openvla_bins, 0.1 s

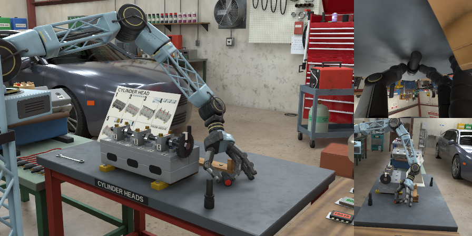R 178 211 1375, 14 88 -45, 99 -11 9, 27, tips 0 -27 175, 30 98 175, 0 24 178, -30 94 176. Camera 524, 0 -98 -21

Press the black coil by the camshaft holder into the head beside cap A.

128 128 128 128 128 128 46 128 126 128 128 128 128 128 129 128 128 128 128
